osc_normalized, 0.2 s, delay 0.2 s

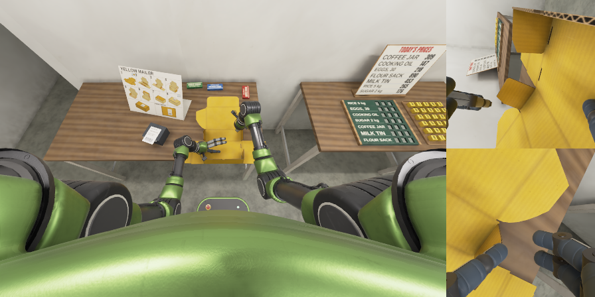R 596 -128 133, 45 -23 -86, 55 -69 48, 26, tips 0 -22 146, 12 21 146, -12 21 146. L 470 14 86, 20 -95 -25, -6 24 -97, 126, tips 0 74 145, 12 -73 147, -12 -73 146. Base. Head 0 66. Camera 89 -1 910, 41 0 -91, 0 -100 0

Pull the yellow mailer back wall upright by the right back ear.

[-0.079, 0.079, 0.000, 0.150, 0.204, -0.427, 0.59, 0.000, 0.000, 0.000, 0.000, 0.000, 0.000, 0.000, 0.000, 0.000, 0.000, 0.000, 0.000, 0.000, 0.000, 0.000, -1.00, 0.000, 0.000, 0.000, 0.000, 0.000, 0.000, 0.000, 0.000, 0.000, 0.000, 0.000, 0.000, 0.000, 0.000]
